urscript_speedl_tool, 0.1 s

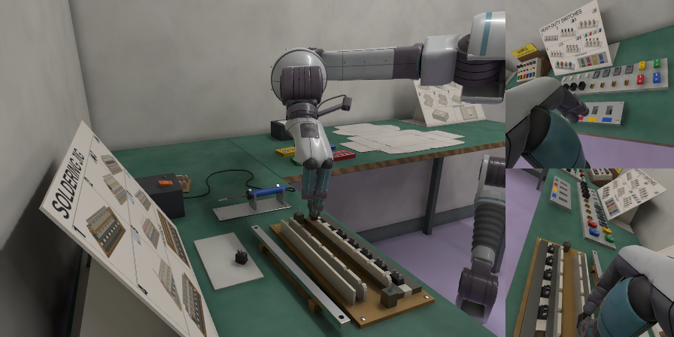R 113 284 608, -1 100 -4, -5 -4 -100, 0, tips 21 44 153, 25 73 155, 9 56 79. L 443 140 331, 0 100 0, 52 0 85, 119, tips 22 14 152, 30 -130 154, 6 -130 154. Camera 1174, -1 32 95, 100 3 0

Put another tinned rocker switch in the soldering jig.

speedl(in_tool([0.112, -0.066, 0.032, -0.01, -0.02, -0.83]), a=5) # right
rq_move(254) # right
set_thumb([0.000, 0.000, 0.000]) # right
set_index([0.000, 0.000, 0.000]) # right
set_middle([0.000, 0.000, 0.000]) # right
speedl(in_tool([0.000, 0.000, 0.000, 0.00, 0.00, 0.00]), a=5) # left
rq_move(0) # left
set_thumb([0.000, 0.000, 0.000]) # left
set_index([0.000, 0.000, 0.000]) # left
set_middle([0.000, 0.000, 0.000]) # left
